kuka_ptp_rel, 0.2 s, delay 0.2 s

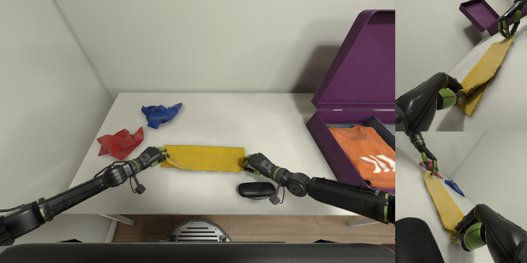R joints 31 67 -83 102 70 16 -17, 398 -219 29, 36 31 -88, 64 61 47, 0, tips 17 32 124, 21 49 125, 3 46 125, -12 47 121, -28 49 109. L joints 14 54 -56 102 3 -3 43, 428 162 31, 34 -31 -89, -67 58 -46, 0, tips 17 -57 121, 21 -70 127, 4 -61 123, -13 -60 122, -27 -62 109. Torso joints 474. Base. Head 0 52. Camera 97 0 676, 62 0 -79, 0 -100 0

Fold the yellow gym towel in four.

R: SET_thumb({thumb_x -0.2, thumb_y -1.8, thumb_z 1.1})
R: SET_index({index_x 0.1, index_y 1.1, index_z 0.4})
R: SET_little({little_x 0.0, little_y 1.0, little_z 0.0})
L: PTP_REL {A1 -0.11, A2 0.09, A3 0.09, A4 0.18, A5 0.00, A6 -0.07, A7 0.00}
L: SET_thumb({thumb_x -0.4, thumb_y 1.8, thumb_z 2.5})
